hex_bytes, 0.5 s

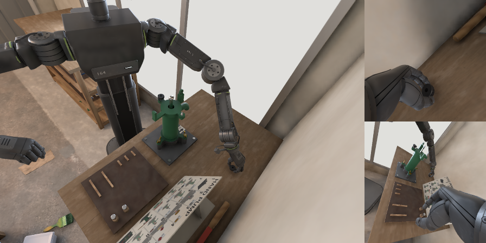R -412 510 255, 0 100 0, 98 0 21, 13, tips 13 21 105, 13 58 105, 5 36 62, -9 34 56, -18 32 50. L 319 814 384, 0 100 0, -71 0 70, 22, tips 13 -22 104, 21 -57 105, 5 -57 105, -8 -34 49, -18 -33 44. Base. Camera 839, 6 77 64, 100 -7 0

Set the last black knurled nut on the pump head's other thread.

8058027FE800800800D848008008008008008008008008008008008008008008008E1A403397FA7E8B62E83800800800800800800800800800800800800800800800800800800
